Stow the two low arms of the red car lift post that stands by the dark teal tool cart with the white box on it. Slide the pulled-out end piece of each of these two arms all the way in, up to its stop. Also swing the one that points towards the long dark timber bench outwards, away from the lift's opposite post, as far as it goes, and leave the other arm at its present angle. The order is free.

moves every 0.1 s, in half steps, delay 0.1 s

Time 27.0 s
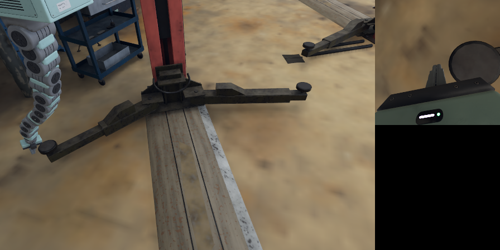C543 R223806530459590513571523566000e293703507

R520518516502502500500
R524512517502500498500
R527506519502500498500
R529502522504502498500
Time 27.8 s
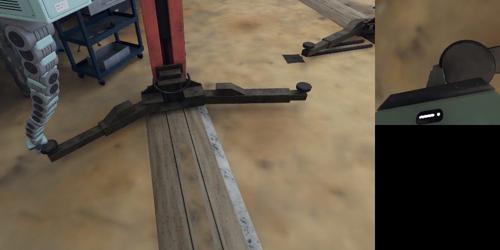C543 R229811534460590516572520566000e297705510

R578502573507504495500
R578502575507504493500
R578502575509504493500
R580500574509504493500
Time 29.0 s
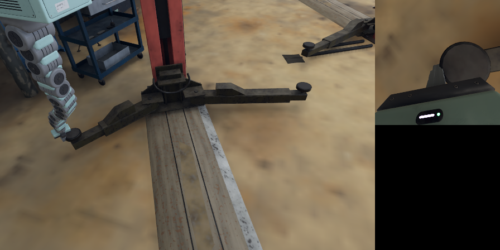C543 R264811563470592527576506565000e322708519

R578500575507502493500
R578500573509502491500
R574500569509502491500
R567498564507502493500
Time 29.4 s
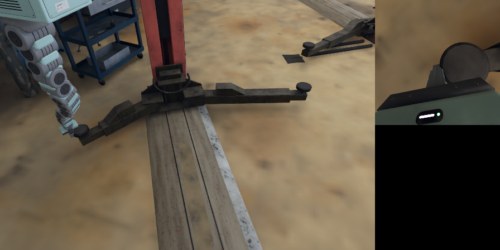C543 R275811573474592530576501565000e327708523

R560498557505502493500
R555498551505502493500
R551498550505502493500
R558498555507502493500
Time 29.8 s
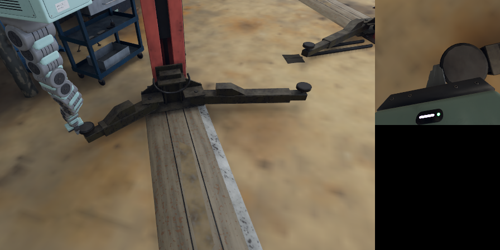C543 R282811579476592532577498564000e330707526

R566498560507502491500
R525500525502500498500
hold
R528500527
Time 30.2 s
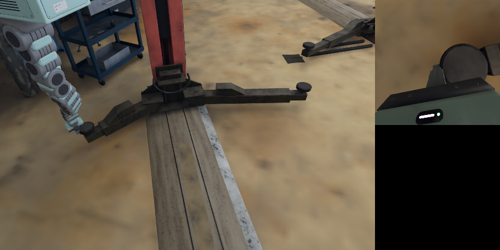C543 R282811579476592532577498564000e330707527

hold
R532500528
R530500526
R527500525
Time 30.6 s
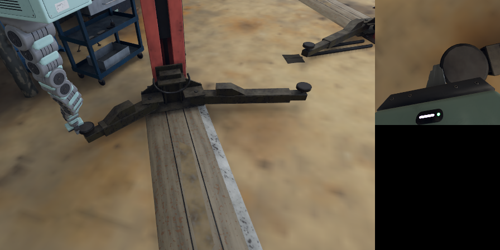C543 R282811579475592531577499564000e330707526

R525500523
hold
R523500521
R523500519
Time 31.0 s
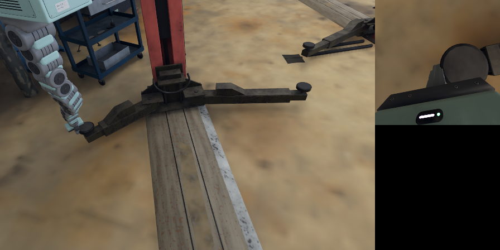C543 R282811579475592532577498564000e329707526

R520498518
hold
R518500516
R516498514
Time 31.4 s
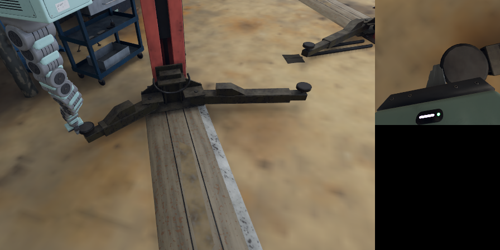C543 R281811579476592532577498564000e329707526

R512490498500502500500
R505476479498506500500
R502464451494508501500
R496462422492510503500
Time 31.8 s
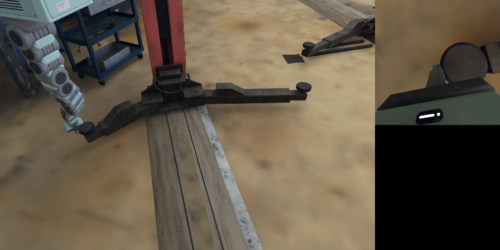C543 R282809578476592532578499562000e332707524

R492462408491510505500
R502466409491510505500
R507472412491510505500
R507476414489512506500
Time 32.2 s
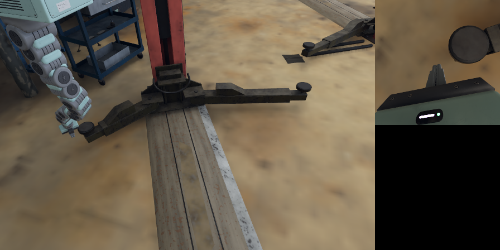C543 R282801560476593528582505557000e341707511

R508478418488512504500
R509480428490512503500
R510484436491512505500
R509486442491510505500
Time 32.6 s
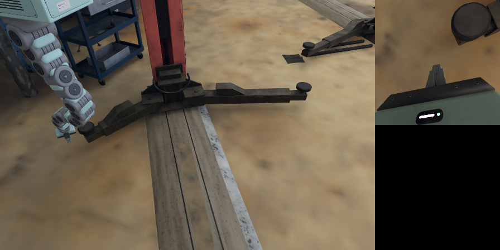C543 R283796543475594523587511548000e346707498

R505492463492508503500
R500498486
hold
hold
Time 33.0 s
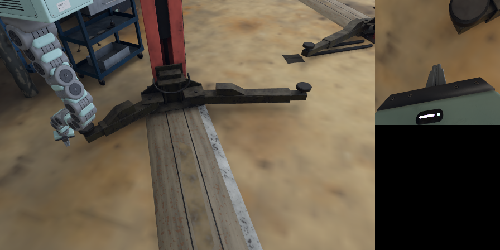C543 R285795534474594520589515543000e348706492

hold
hold
hold
R500500498
R499500496
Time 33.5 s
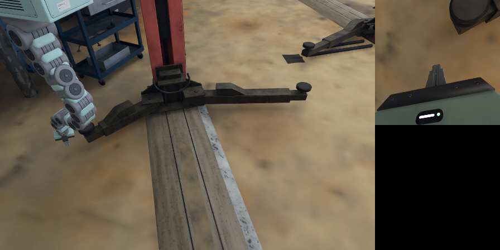C543 R285794534474594520589515543000e348706492

hold
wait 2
B500499501
B500495502
B500488504
